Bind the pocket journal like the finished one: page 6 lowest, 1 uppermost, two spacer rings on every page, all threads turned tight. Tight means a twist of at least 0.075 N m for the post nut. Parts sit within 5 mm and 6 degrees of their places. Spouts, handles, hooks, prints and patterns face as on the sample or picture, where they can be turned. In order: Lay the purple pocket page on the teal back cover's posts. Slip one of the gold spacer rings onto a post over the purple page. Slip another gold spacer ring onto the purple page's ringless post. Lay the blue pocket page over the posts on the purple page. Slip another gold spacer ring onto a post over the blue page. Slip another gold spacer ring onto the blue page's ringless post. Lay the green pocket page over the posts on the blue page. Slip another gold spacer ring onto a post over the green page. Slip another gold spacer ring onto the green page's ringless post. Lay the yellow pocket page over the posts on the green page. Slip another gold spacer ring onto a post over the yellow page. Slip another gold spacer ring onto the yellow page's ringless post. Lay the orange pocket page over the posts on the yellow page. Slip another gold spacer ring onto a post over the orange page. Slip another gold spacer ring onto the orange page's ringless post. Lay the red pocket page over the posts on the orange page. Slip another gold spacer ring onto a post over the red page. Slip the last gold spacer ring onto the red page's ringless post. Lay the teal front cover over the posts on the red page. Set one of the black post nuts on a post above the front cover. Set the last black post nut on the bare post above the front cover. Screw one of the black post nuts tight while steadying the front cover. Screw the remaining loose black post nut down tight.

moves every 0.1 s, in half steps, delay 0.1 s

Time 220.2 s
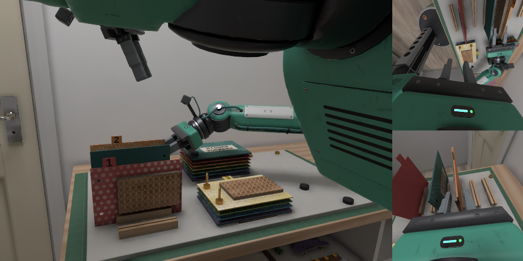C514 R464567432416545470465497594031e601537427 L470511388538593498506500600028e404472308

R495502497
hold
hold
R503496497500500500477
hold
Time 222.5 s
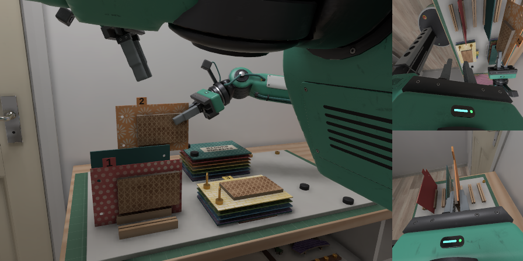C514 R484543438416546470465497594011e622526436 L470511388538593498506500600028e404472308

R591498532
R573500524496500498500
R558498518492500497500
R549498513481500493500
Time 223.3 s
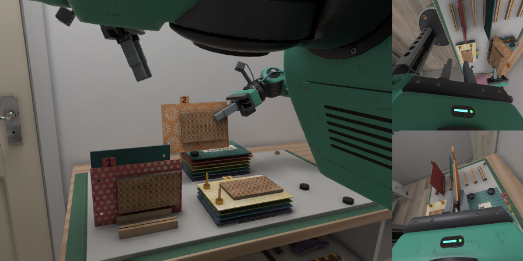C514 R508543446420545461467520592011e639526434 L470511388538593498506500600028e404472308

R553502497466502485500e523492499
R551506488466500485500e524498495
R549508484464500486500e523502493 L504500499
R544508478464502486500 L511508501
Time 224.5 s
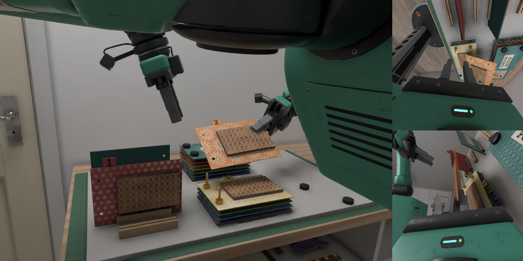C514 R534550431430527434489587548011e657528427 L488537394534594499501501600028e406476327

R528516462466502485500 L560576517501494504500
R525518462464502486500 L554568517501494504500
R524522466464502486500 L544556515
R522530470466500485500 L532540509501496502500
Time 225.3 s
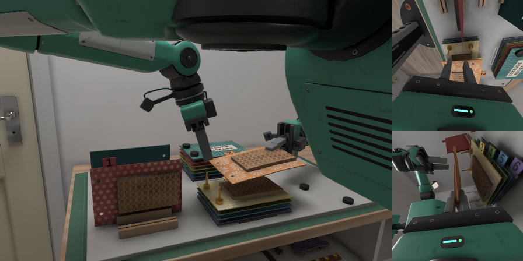C514 R541561420432508427507600504011e661535421 L502555398531595501496500600028e412483344

hold
hold
R502498499
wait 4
R492498494
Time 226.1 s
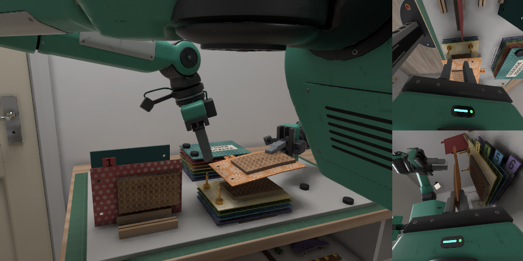C514 R541561420432508427508600503011e661535421 L502555398531595501496500600028e412483344

R482500489
R474502483
R470504481500502500500
R477510486
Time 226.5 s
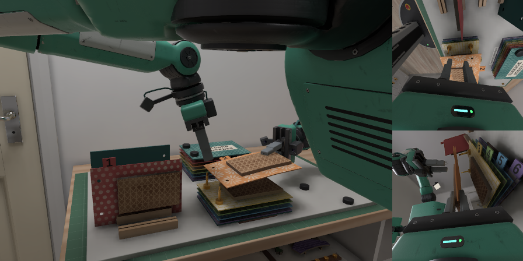C514 R537562418431508428508600503011e658537421 L502555398531595501496500600028e412483344

R489516491
R496518495
R500518497
R502516499
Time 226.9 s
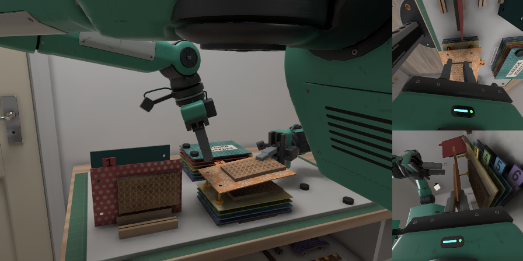C514 R535565417431508428508600503011e656538421 L502555398531595501496500600028e412483344

R502512499
R502506499
hold
hold
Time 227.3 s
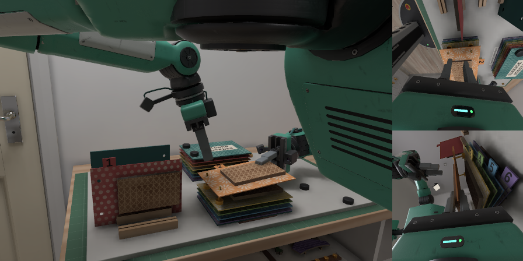C514 R535568417431508428508600503011e656540420 L502555398531595501496500600028e412483344

hold
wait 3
R499500498
hold
hold
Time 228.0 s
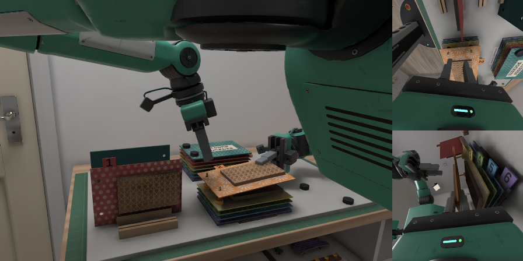C514 R535568417431508428508600503011e655540420 L502555398531595501496500600028e412483344

R502500499
hold
hold
R500498497
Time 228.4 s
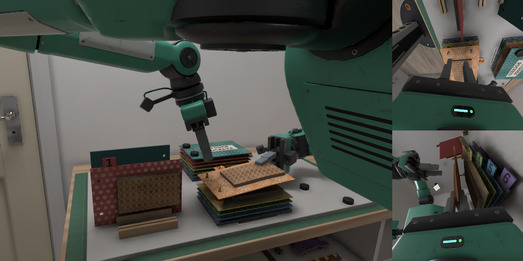C514 R535568417431508428508600503011e655540420 L502555398531595501496500600028e412483344

hold
hold
hold
L493488495
R502500499 L482474492499502498500
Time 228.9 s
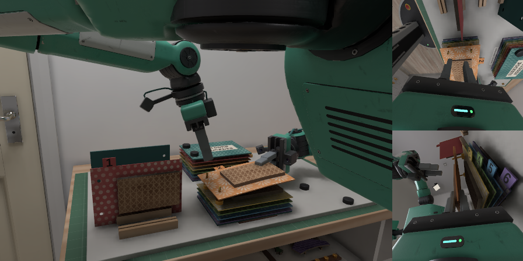C514 R535568417431508428508600503011e655540420 L502554398531595501496500600028e411483343

R500504497502500499500 L466452485500504497500
R500506497500500497500 L452434481500504497500e479472442
R500506497500500497500 L445422479500504497500e479466433
R500506497e497498505 L444420477500506497500e482470433
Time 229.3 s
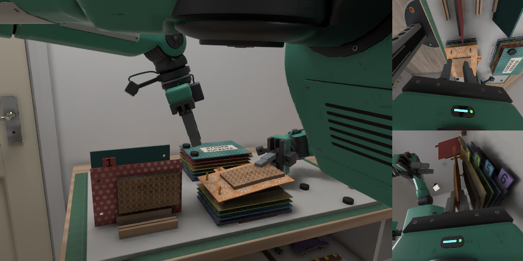C514 R535569417431509428509600504011e655539420 L492542395533594501499500600028e407477331

R500508497502500499500e497500505 L442422476499506498500e485480434
R500500500503500497500 L439414479500506497500
L441418477499504496500
R500500497500500497512 L444420477499504496500
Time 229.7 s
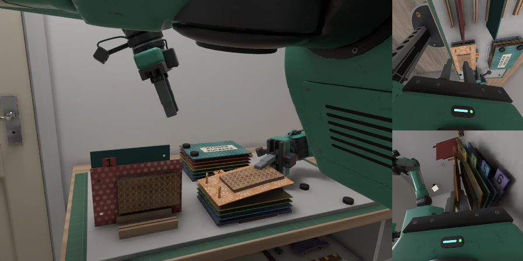C514 R534571417431511428511599505011e655539421 L481527392535594500502500600028e405474320

L450430479499504498500
L459440483499506498500
L472458489
L483474493499502498500
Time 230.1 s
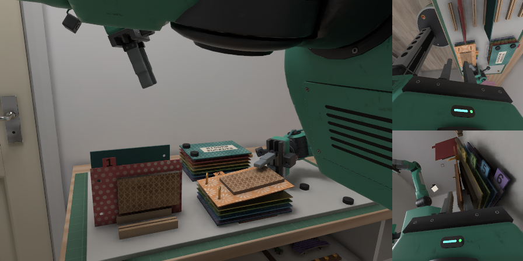C514 R534571417431511428512599504023e655539421 L471513388537593498506500600028e404472309

L493486495500502500500
L500494497
hold
hold
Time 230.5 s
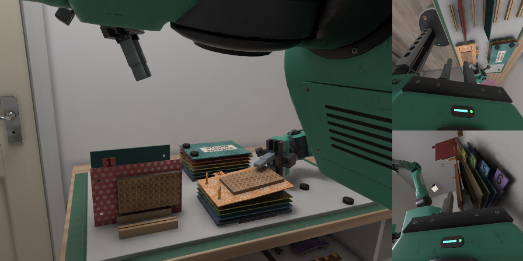C514 R534571417431511428512599504023e655539421 L469511387537593498507500600028e404472308

hold
hold
R512498511
R524498522
R536498535
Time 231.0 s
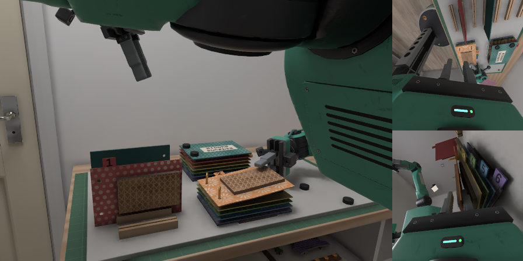C514 R536571419431511428512599504023e656538421 L469511387537593498506500600028e404472308

R542500540
R544498541
R541498541501500502500
R535498538507496502500
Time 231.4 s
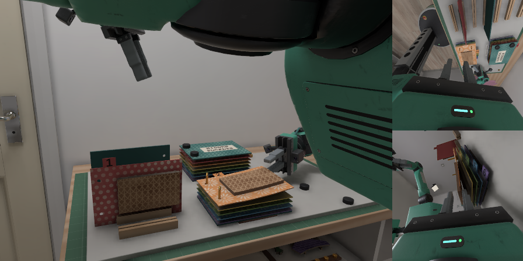C514 R545571427431511428511599505023e659536421 L470511388537593497506500600028e404472308

R533502535513492500500
R526502533521484500500
R524504534528480499506
R519502537531476499500
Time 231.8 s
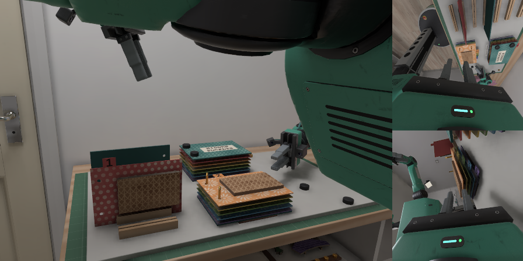C514 R550571434437519425510598516023e658533423 L470511388537593498506500600028e404472308

R517504538533476498500
R511504538533476498500
R510504539531478499500
R507502542531478499500
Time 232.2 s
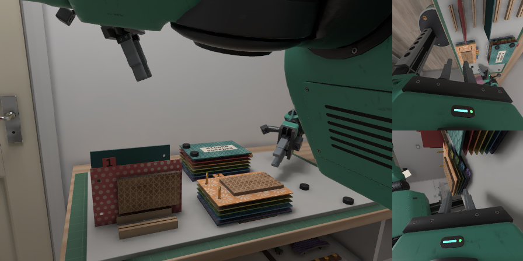C514 R553572444452540422506591542029e651527430 L470511388537593497506500600028e404472308

R504502541533478498500
R503502543533476498500
R503502543533476498500
R500502543531478499500
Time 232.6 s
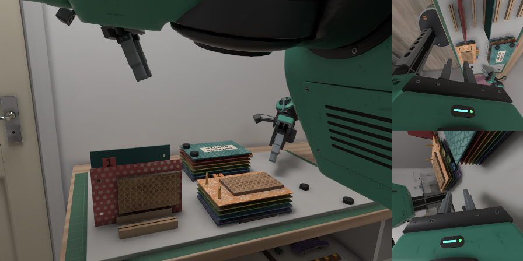C514 R554573453465558426499579562029e643521435 L470511388537593497506500600028e404472308

R497502542531478499500
R495502544533478498500
R494500545533478498500
R494500545531478499500
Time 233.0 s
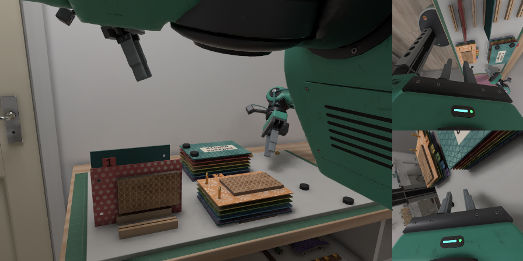C514 R553574461476572435490565575029e638517438 L470511388537593497506500600028e404472308

R493502543531476499500
R492500546533476498500
R493500543533478498500
R492500546533478498500
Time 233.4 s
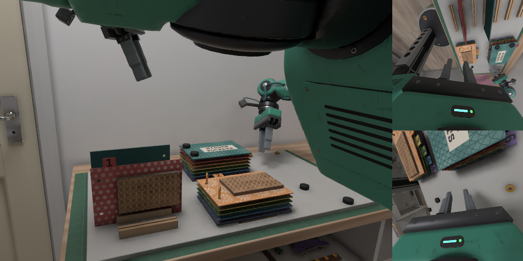C514 R551574472488586451475545586029e630511441 L469511388537593497506500600028e404472308

R492502546531478499500
R491502548531476499500
R491502548531478499500e474476507
R491502548533478498500
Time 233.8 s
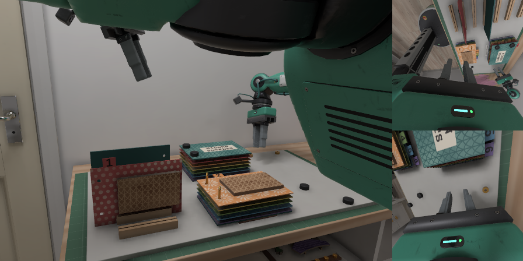C514 R549575482495595470461526588029e625506443 L469511388537593497506500600028e404472308

R491504548534478500500
R490506546533476501500
R491510545531478499500
R493516538526482499500
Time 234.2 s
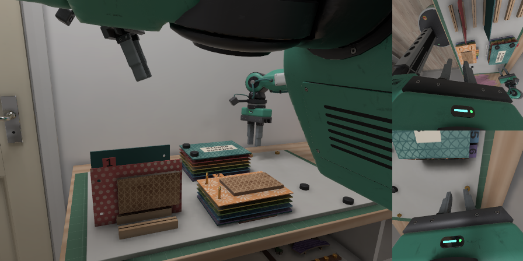C514 R547576492499600492447507584029e622503443 L469511387537593498506500600028e404472308

R494524529518488500500
R497530515
R501526504503498500500
R503516497
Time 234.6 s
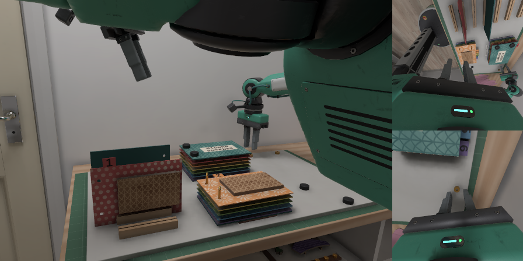C514 R546581497500600500442500582029e620505443 L469511388537593498506500600028e404472308

R503504497
hold
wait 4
R503510497
R503522497
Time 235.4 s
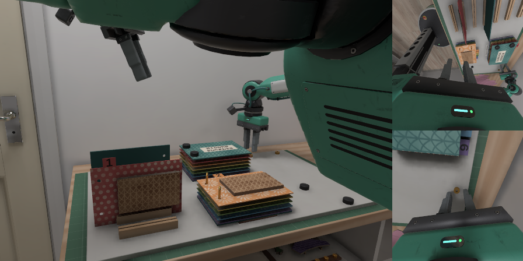C514 R546582497500600500442500581029e620506443 L469511388537593498506500600028e404472308

R505530496
R503528497
R503518497
R503508497
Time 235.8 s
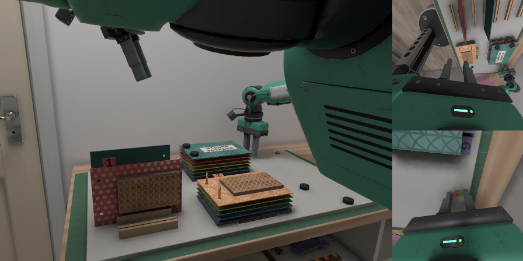C514 R546588496500600500442500581029e619508442 L469511388537593498506500600028e404472308

hold
hold
R503502497500500500483
hold
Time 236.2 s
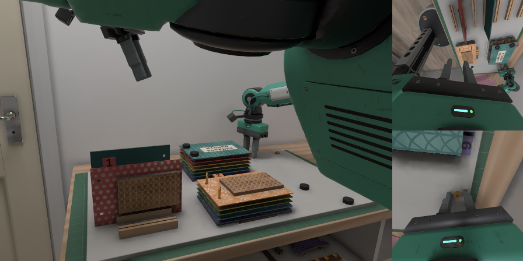C514 R546589496500600500442500581029e618509442 L469511387537593498506500600028e404472308

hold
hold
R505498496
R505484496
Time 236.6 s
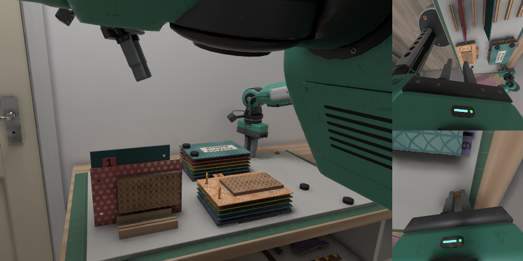C514 R546589496500600500442500581016e619509442 L469511387537593497506500600028e404472308

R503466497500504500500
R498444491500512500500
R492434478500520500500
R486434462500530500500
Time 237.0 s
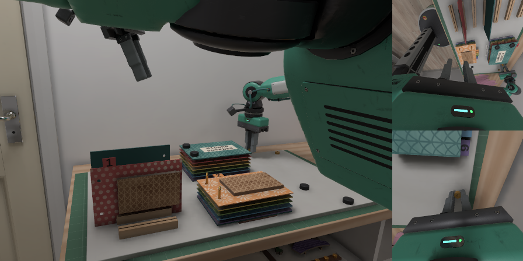C514 R545579494500600500448500586016e621504443 L469511388537593497506500600028e404472308

R480442446499536498500
R470450428497536500500
R461460415498536501500
R457468405500538500500
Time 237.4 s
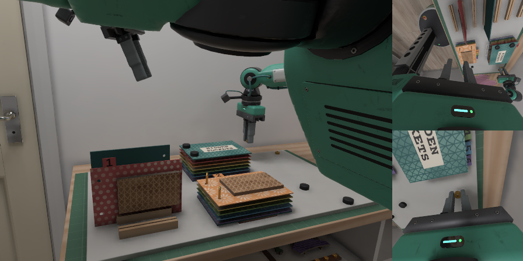C514 R539569481500600500472500596016e624500444 L469511388537593497506500600028e404472308

R455476399499538498500
R454478395499538498500
R454482395500538500500
R454482395500538500500
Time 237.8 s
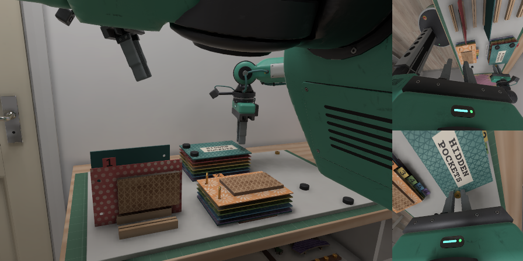C514 R528565460500600501499499600016e620500444 L469511387537593497506500600028e404472308

R454484395497538500500
R454484395497538500500
R455486396500538500500
R454486395500538500500
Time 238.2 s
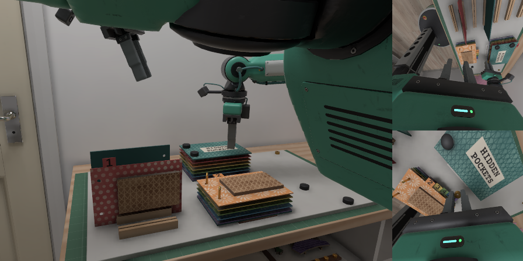C514 R518562438500600500526500597016e611501443 L469511388537593497506500600028e404472308

R452488396500538500500
R455494399499538498500
R457500405500538500500
R465510419500536500500
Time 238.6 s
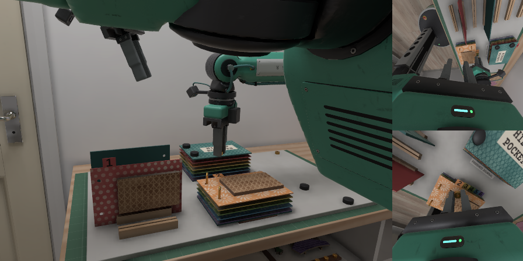C514 R507561418500600500551500586016e598504441 L469511387537593497506500600028e404472309

R476516439500530500500
R488520465500520500500
R497522484
R500514494498504501500
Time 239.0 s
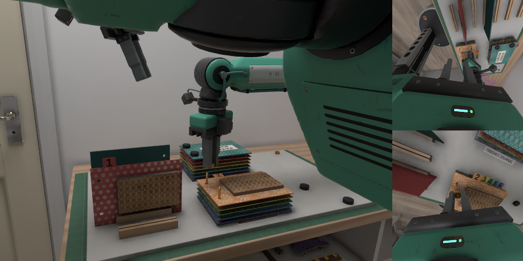C514 R504565409500600500563499577016e592507438 L469511387537593498506500600028e404472309

hold
R502498499500500500500
hold
hold
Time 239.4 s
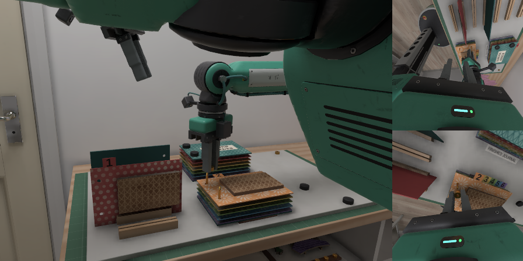C514 R503566409500600500564500577016e592508438 L469511388537593498506500600028e404472309

hold
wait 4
R501500502
R498502504
R497504505
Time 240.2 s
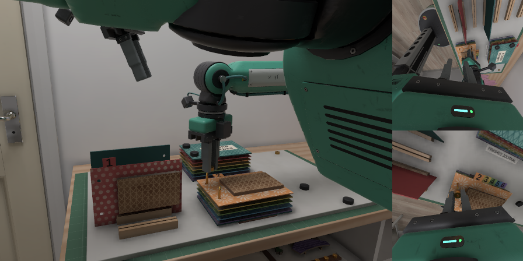C514 R503566409500600500564500577016e592508438 L469511387537593498506500600028e404472309

R494504505
R495504504
R497506503
R500508503
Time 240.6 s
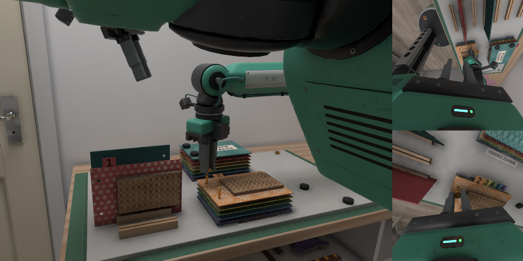C514 R502567410500600500564500577016e591509437 L469511388537593498506500600028e404472309

R501508502
R503510500
R504510499
R503510497
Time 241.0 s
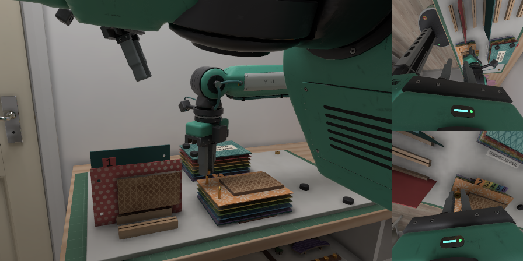C514 R501569411500600500564500577016e591510437 L469511388537593498506500600028e404472309

R503510497
R502508499
R503506500
hold
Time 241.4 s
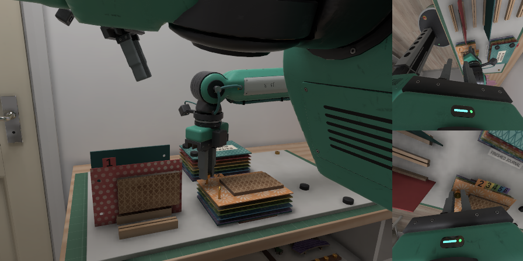C514 R502572411500600500564500577016e591511437 L469511387537593498506500600028e404472309

hold
R503498497
hold
hold
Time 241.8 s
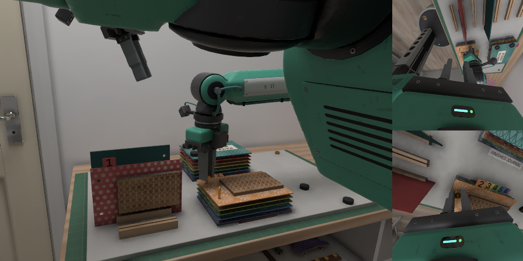C514 R502572411500600500564500577016e591511437 L469511388537593498506500600028e404472309

hold
R502508499
R502516499
R502518499
R503512500501500502512
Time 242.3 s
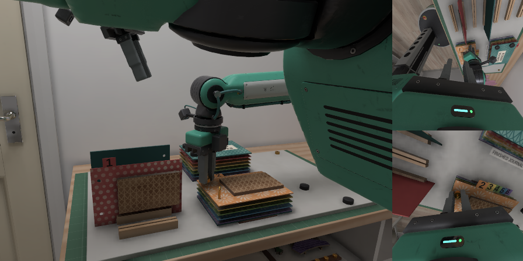C514 R502575411500600500564500577016e591512436 L469511387537593498506500600028e404472309

R503506500
hold
hold
hold
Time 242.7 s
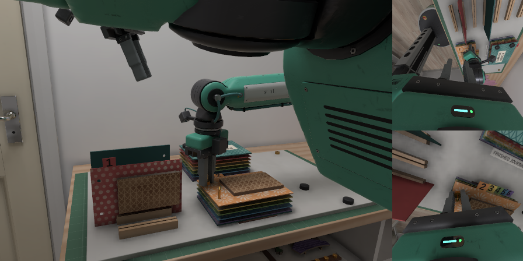C514 R502576411500600500564500577026e591513436 L469511387537593498506500600028e404472309

hold
R503496497
R503480497
R504462499
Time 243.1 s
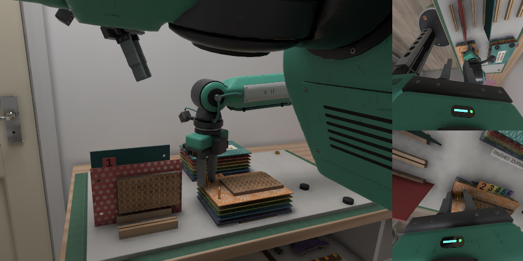C514 R502575411500600500564500577028e591513436 L469511388537593497506500600028e404472309

R506440500
R511426501
R522426504
R535436507
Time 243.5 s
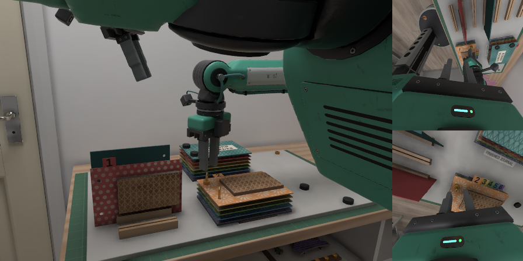C514 R503563411500600501564500577028e592508438 L469511387537593498506500600028e404472309

R549450511
R561460513
R578476517
R589486521
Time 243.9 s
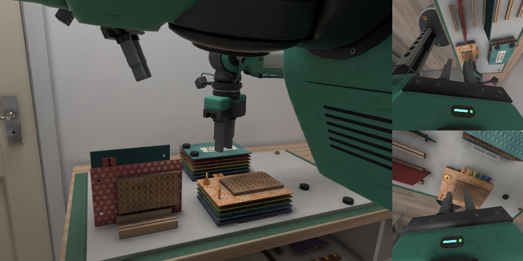C514 R516553414500600501564500577028e604502442 L469511388537593498506500600028e404472309

R601498522
R607506523
R613512524
R612514525
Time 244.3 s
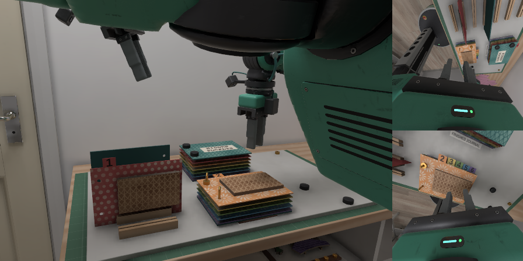C514 R537554419499600501564500577028e627502444 L469511388537593498506500600028e404472308

R612516525
R612518525
R613518527e621492469
R613518524e618488462
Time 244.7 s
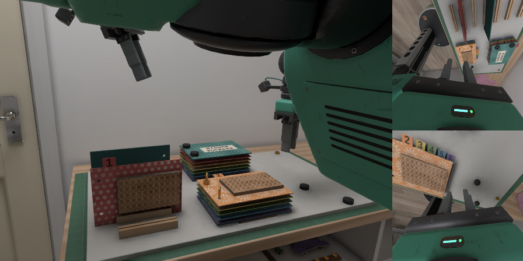C514 R560558424499600500564500577028e652501439 L469511388537593498506500600028e404472308

R612520525e614488454
R610524524e610490447
R612528525e607488440
R609530525
